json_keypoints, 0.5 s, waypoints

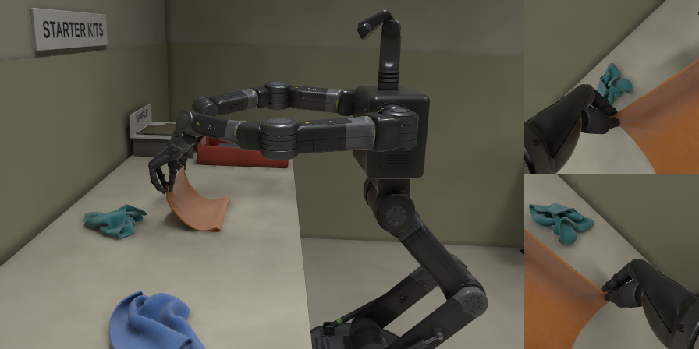R 674 -118 134, -10 0 -99, 99 7 -10, 0, tips 14 39 126, 26 50 126, 4 55 127, -13 47 122, -28 49 109. L 674 113 134, -10 1 -99, -99 8 10, 0, tips 15 -37 126, 22 -50 126, 4 -52 127, -12 -47 121, -28 -49 109. Base. Camera 375 1477 602, 1 -96 -29, -100 -2 4
{"right": {"points": [686.0, -117.3, 253.8, 663.9, -118.4, 135.4, 683.8, -117.0, 133.4], "thumb": [13.6, 38.6, 125.9], "index": [25.8, 49.7, 125.5], "middle": [3.9, 54.7, 126.9], "ring": [-12.8, 47.2, 122.0], "little": [-28.0, 48.9, 108.7]}, "left": {"points": [686.8, 112.2, 253.5, 664.4, 113.8, 135.2, 684.2, 112.3, 133.1], "thumb": [15.3, -37.5, 125.9], "index": [21.9, -50.0, 125.6], "middle": [4.2, -52.4, 126.9], "ring": [-12.5, -46.9, 121.5], "little": [-27.7, -48.7, 109.2]}, "base": [0.0, 0.0, 0.000]}

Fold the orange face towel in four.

{"right": {"points": [665.0, -117.8, 308.9, 643.9, -118.7, 190.3, 663.8, -117.4, 188.5], "thumb": [17.3, 66.4, 115.0], "index": [20.1, 36.8, 120.3], "middle": [4.4, 45.3, 122.6], "ring": [-12.8, 48.0, 121.9]}, "left": {"points": [665.9, 111.6, 308.6, 644.4, 113.4, 190.1, 664.2, 111.9, 188.1], "thumb": [17.3, -65.0, 115.1], "index": [19.5, -35.5, 119.7], "middle": [4.7, -43.6, 122.6], "ring": [-12.5, -46.8, 121.5], "little": [-27.8, -48.6, 109.2]}, "base": [0.0, 0.2, 0.000]}
